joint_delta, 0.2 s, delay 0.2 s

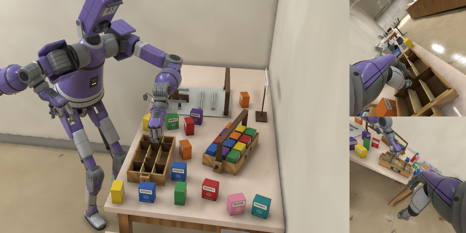R joints 149 110 -98 131 97 -78 1, 340 -361 222, 0 0 -100, 92 39 0, 74, tips 15 2 124, 24 91 125, 6 91 125, -10 40 66. L joints 100 21 -79 83 69 -51 1, 587 -60 82, 13 -3 -99, -50 86 -9, 0, tips 16 -43 123, 22 -58 125, 4 -56 126, -10 -40 67. Torso joints 434. Base. Camera 1619 -986 1064, -60 60 -53, 71 70 0

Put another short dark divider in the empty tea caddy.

R499499499498500501499499t500500500i500500500m500500500r500500500 L494496500490503506494500t501486495i499509497m501508496r500500500
